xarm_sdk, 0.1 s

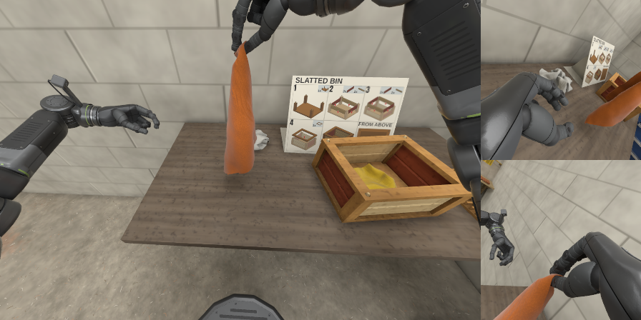R 527 24 412, 32 52 -79, 41 68 61, 0, tips 16 36 126, 23 49 125, 9 51 127, -10 43 56, -22 41 51. L 575 313 193, -37 -85 -37, -92 40 0, 27, tips 15 -26 125, 24 -68 125, 6 -68 125, -10 -40 66, -21 -39 60. Base. Head 3 35. Camera 162 6 469, 71 4 -70, 5 -100 -1
right.set_servo_cartesian([526.8, 24.1, 412.3, 142.5, 0.0, 148.6])
right.set_gripper_position(0)
right.move_thumb(15.9, 36.0, 125.6)
right.move_index(23.4, 49.0, 125.2)
right.move_middle(8.8, 51.0, 127.4)
right.move_ring(-10.1, 42.7, 55.7)
right.move_little(-21.8, 41.5, 51.0)
left.set_servo_cartesian([575.3, 312.7, 192.8, 179.8, -68.5, -113.5])
left.set_gripper_position(237)
left.move_thumb(15.2, -26.1, 124.6)
left.move_index(23.6, -67.9, 125.4)
left.move_middle(6.4, -67.8, 125.4)
left.move_ring(-9.6, -40.1, 66.0)
left.move_little(-21.4, -39.2, 59.6)
base.move(0.0, 0.0, 0.0)
head.move(2.9, 35.4)

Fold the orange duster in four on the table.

right.set_servo_cartesian([521.7, 23.6, 411.2, 142.6, 0.0, 156.6])
right.move_thumb(17.5, 62.2, 115.8)
right.move_index(20.3, 38.5, 120.3)
right.move_middle(4.7, 37.2, 119.5)
right.move_ring(-10.6, 42.3, 55.9)
right.move_little(-21.1, 40.6, 51.7)
left.set_servo_cartesian([575.7, 304.8, 191.8, 179.8, -68.8, -114.5])
left.move_thumb(15.3, -25.9, 124.6)
left.move_index(23.7, -67.7, 126.1)
left.move_middle(6.4, -68.1, 125.7)
left.move_ring(-9.7, -40.9, 66.1)
left.move_little(-21.0, -39.4, 60.1)
head.move(3.0, 35.4)
